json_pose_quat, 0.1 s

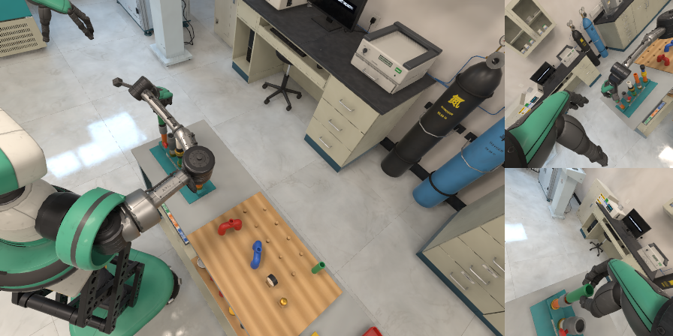R 576 -70 265, 1 0 -100, 100 0 1, 17, tips 15 30 124, 24 63 125, 6 62 125, -10 42 56, -22 42 51. L 480 133 565, 0 0 -100, -62 78 0, 96, tips 15 12 123, 21 -106 124, 4 -106 125, -13 -107 122, -28 -104 102. Base. Camera -155 -541 1111, 57 4 -82, 27 -95 15
{"right": {"position": [0.576, -0.070, 0.265], "rotation": [0.005, 0.706, 0.708, 0.005], "gripper": 0.017, "thumb": [0.015, 0.030, 0.124], "index": [0.024, 0.063, 0.125], "middle": [0.006, 0.062, 0.125], "ring": [-0.010, 0.042, 0.056], "little": [-0.022, 0.042, 0.051]}, "left": {"position": [0.480, 0.133, 0.565], "rotation": [0.000, -0.329, 0.944, 0.000], "gripper": 0.096, "thumb": [0.015, 0.012, 0.123], "index": [0.021, -0.106, 0.124], "middle": [0.004, -0.106, 0.125], "ring": [-0.013, -0.107, 0.122], "little": [-0.028, -0.104, 0.102]}, "base": [0.000, 0.000, 0.000]}

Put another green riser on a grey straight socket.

{"right": {"position": [0.573, -0.071, 0.259], "rotation": [0.011, 0.706, 0.708, 0.007], "gripper": 0.003, "thumb": [0.016, 0.041, 0.121], "index": [0.023, 0.058, 0.124], "middle": [0.006, 0.057, 0.123], "ring": [-0.011, 0.042, 0.056], "little": [-0.021, 0.042, 0.051]}}
